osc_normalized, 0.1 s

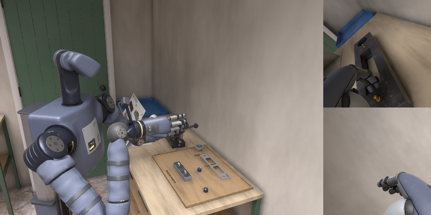R 431 17 509, 21 97 -14, 97 -19 11, 96, tips 15 -12 123, 21 106 124, 4 106 125, -13 107 122, -28 104 102. L 400 710 34, -5 10 -99, 44 -89 -11, 50, tips 15 -13 125, 24 -78 125, 6 -79 126, -10 -41 66, -21 -39 60. Base. Camera 555 -852 871, -16 92 -35, 98 17 0

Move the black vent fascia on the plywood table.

[0.000, 0.000, 0.000, 0.000, 0.000, 0.000, -1.00, 0.000, 0.000, 0.000, 0.000, 0.000, 0.000, 0.000, 0.000, 0.000, 0.000, 0.000, 0.000, 0.000, 0.000, 0.000, 0.000, 0.000, 0.000, -0.004, 0.004, 0.001, 0.32, 0.009, -0.097, -0.031, -0.005, 0.051, -0.010, -0.001, 0.048, -0.016, 0.000, 0.000, -0.006, 0.003, 0.000, -0.007, 0.000, 0.000, 0.000]
